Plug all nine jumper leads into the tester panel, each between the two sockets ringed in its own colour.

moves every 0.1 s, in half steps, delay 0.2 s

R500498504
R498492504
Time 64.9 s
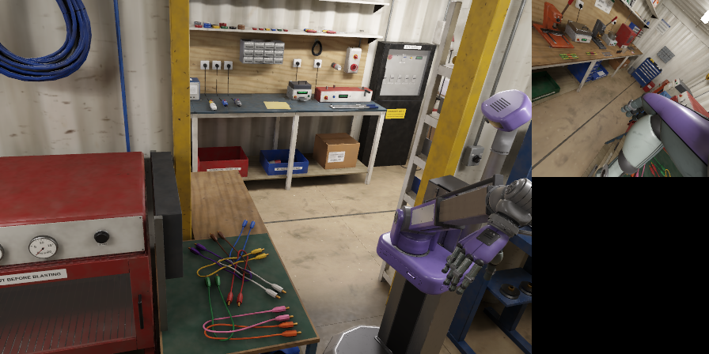C527 R632650430500600500412500452093t515490622i521603619m504605623r487605619l472601598e658614468

R498478502e502480496
R498462502e500464498
R500454504e502458498
R500460504e502462498
R500470502e500472498
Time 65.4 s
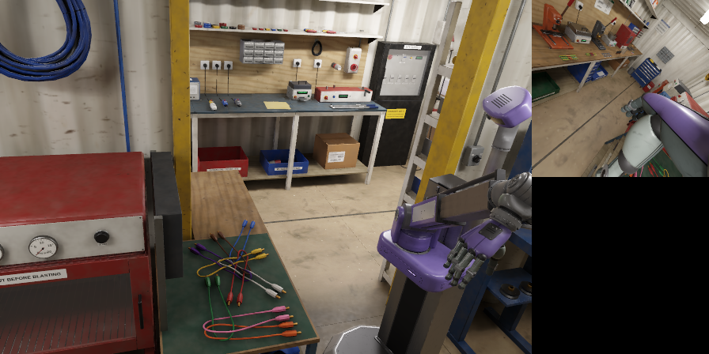C527 R632643430500600500412500452093t515490622i521603619m504605623r487605619l472601598e657608468

hold
hold
hold
hold
hold
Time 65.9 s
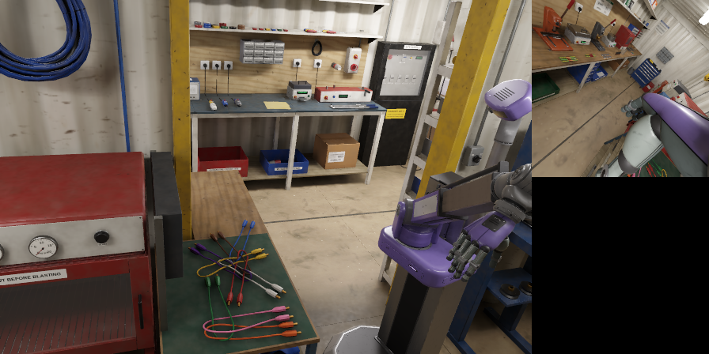C527 R632640430500600500412500452093t515490622i521603619m504605623r487605619l472601598e658605467

B501495498
B504486495
B507475491
B510465487
B512455483
B514447479
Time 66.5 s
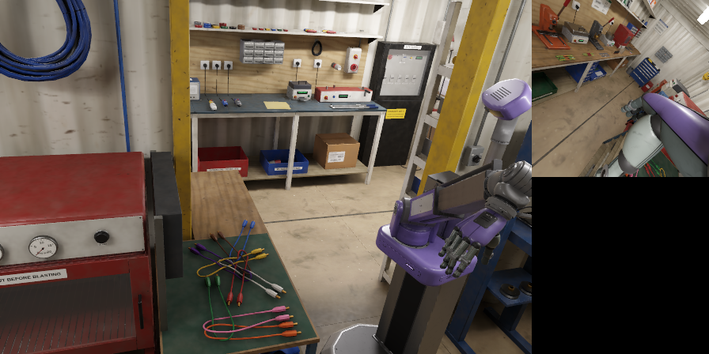C527 R624640436500600500412500453093t515490622i521603619m504605623r487605619l472601598e647604475

B515440477
B516437476
R502500500 B518433475
B518433474
B517433474
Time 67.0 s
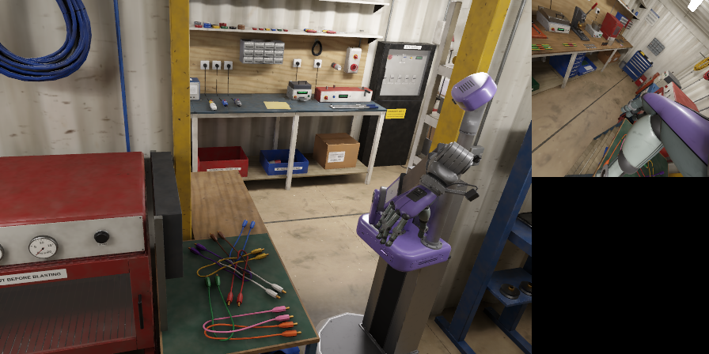C527 R590640465500600500408500460093t515490622i521603619m504605623r487605619l472601598e615604503

B516435475
B515440477
B514448480
B512455483
B510465487
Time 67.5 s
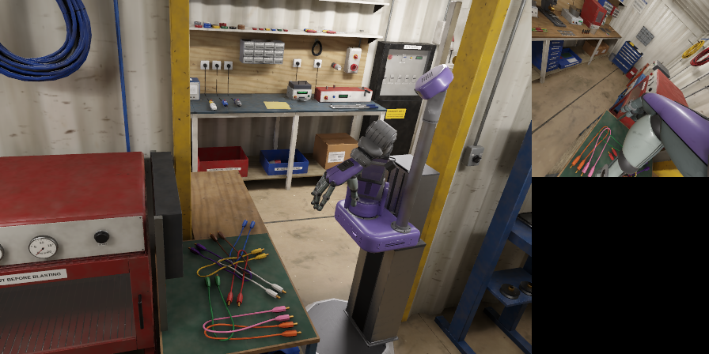C527 R554640499500600500405500469093t515490622i521603619m504605623r487605619l472601598e584605533

R504498502 B507475490
B504486494
hold
hold
hold
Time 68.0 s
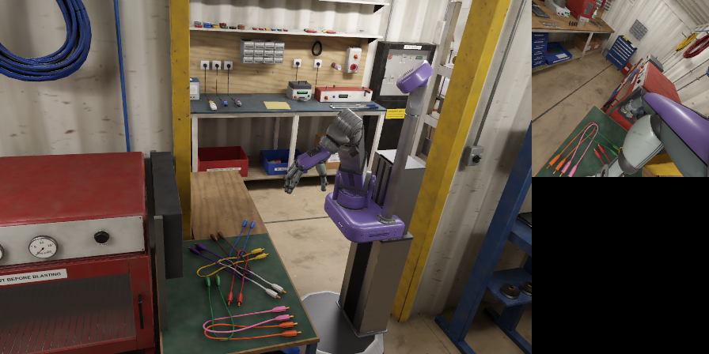C527 R540640515500600500404500472093t515490622i521603619m504605623r487605619l472602598e573605545

hold
hold
R500498504
Ri501500500r500495501l500499500
Rm501500500r500474502l501486506
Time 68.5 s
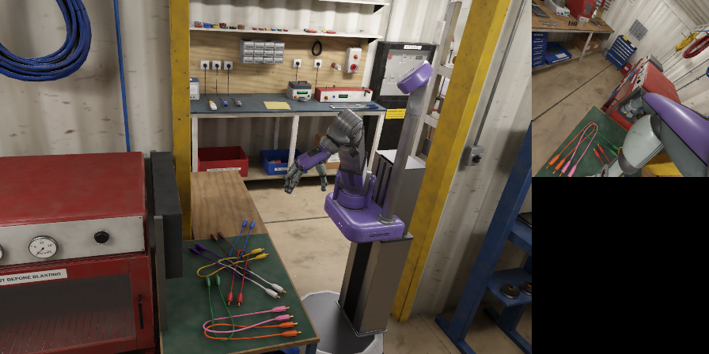C527 R540640515500600500404500472093t515490622i521603619m504605623r487605619l472602598e573605545

Ri502500500m502500500r501442488l504458504
Rm502500500r503435465l508439486
Rr504454461l509446469
Rr503480468l507470469
Rr501495489l503491481
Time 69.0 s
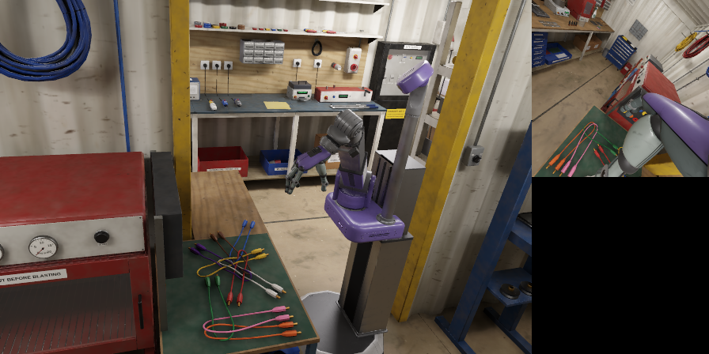C527 R541640515500600500404500472093t515490622i523603619m506605623r489542602l477551598e573605545

Rr500499497
R498502502t500503500i500498501m500497500r500499496l501499497
R494512503t500507500i500494502m500493500
R486532501500502500500t500510500i500491503m500490500
R478554500500504500500t500511500i500490503m500489500
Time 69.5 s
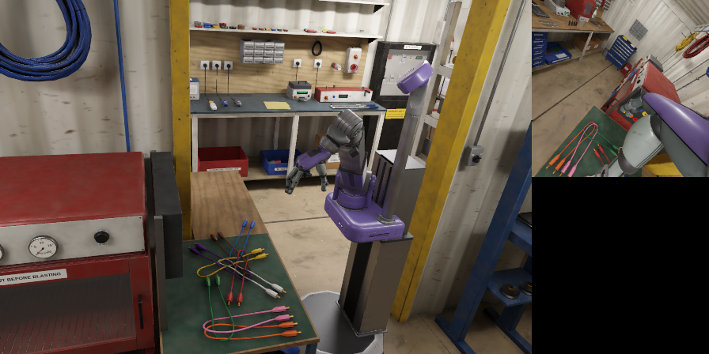C527 R540641514500600500404500472093t515492622i523602619m506604623r491532580l481533572e573606545

R468580499500506500500t500511500i500490502m500489500
R460598498500506500500t500511500i500490501m500489500
R455612496500506500500t500510500i500489501m500489500
R453618496500506500500t500508500i500489500m500489500
R453620496498506500500t500506500i500489500m500489500
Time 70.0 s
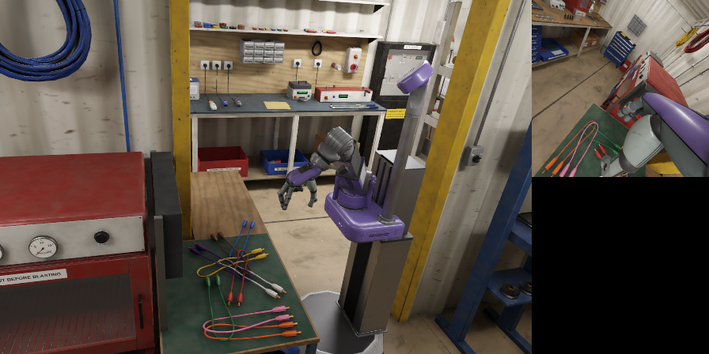C527 R533659513500600501403500476064t515508622i523587623m506587623r491531578l481532571e566624544

R453618496498508500500t500505500i500490500m500488500
R451618497500508500500t500506500i500490500m500490500
R453616496500508500500t500507500i500495500m500495500
R453618496500506502500t500508500i500496500m500497500
R454618498498506502500t500507500
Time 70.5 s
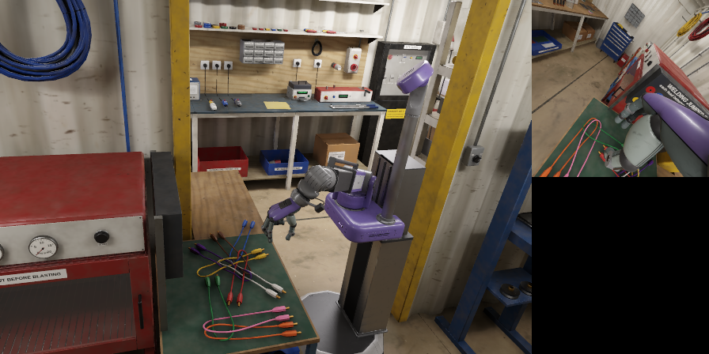C527 R521690512501600501402501482038t515517622i523571623m506570623r491531578l481532571e556652541

R454620498498508500500t500502499i500495500m500496499l501500500
R455616496500508500500t501517494i499489498m500489496r500499496l501500497
R453618496500508500500t500502500i501500500m501500500r500500499l501500500
R453616496500506500500i501503500m500503501
R453618496498506502500t499494503i501506501m500506502
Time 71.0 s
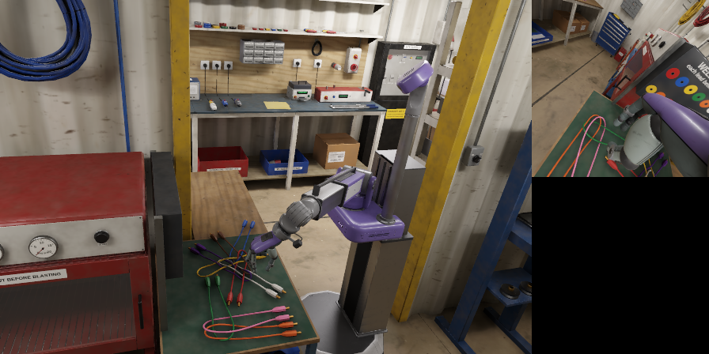C527 R509721510500600500401500489017t516530620i523563622m506563621r491531577l482532569e546678539

R453616496498506502500
R455618496500508500500
R457616496500506500500
R462612498500506500500
R472596501
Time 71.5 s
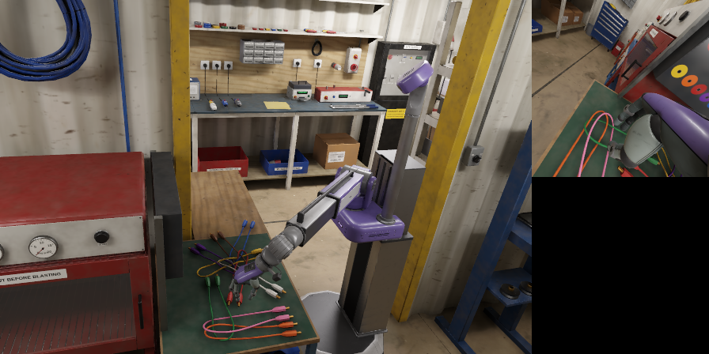C527 R497752509501600500400501495027t515526622i524568623m506568623r491531578l482532570e536705535

R482576500498504500500
R492550501
R498526502
hold
hold
